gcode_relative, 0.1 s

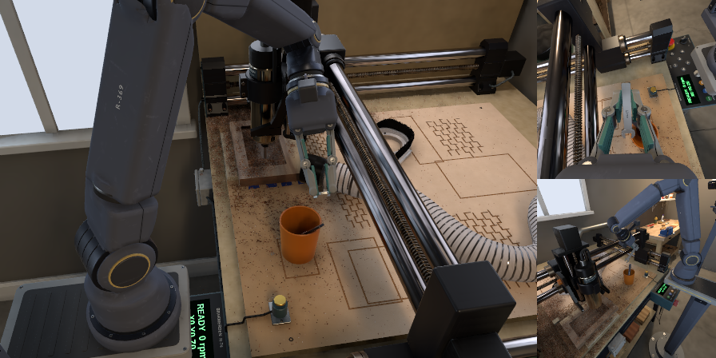R 400 80 231, 2 -73 -69, -98 12 -16, 13. Camera 238 -408 681, 12 75 -65, 99 -16 1

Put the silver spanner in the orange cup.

G91 G1 X0.6 Y4.8 Z-2.0 A-1.9 B1.7 C3.7 S0.0
